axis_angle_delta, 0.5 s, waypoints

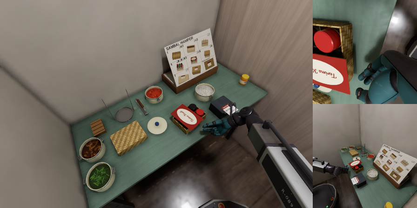R 539 -319 93, 71 69 -13, -3 -14 -99, 14, tips 15 33 122, 24 62 123, 6 62 123, -9 31 78, -18 32 70. Base. Camera 405 125 847, 49 -40 -77, -72 -68 -11

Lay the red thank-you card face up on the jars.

position: 1.4 -0.2 -0.6; rotation: 0.19 -0.04 -0.98 31.2; gripper: 1.4; thumb: 0.0 0.0 0.0; index: 0.0 0.0 0.0; middle: 0.0 0.0 0.0; ring: 0.0 0.0 -0.1; little: 0.0 0.0 0.0
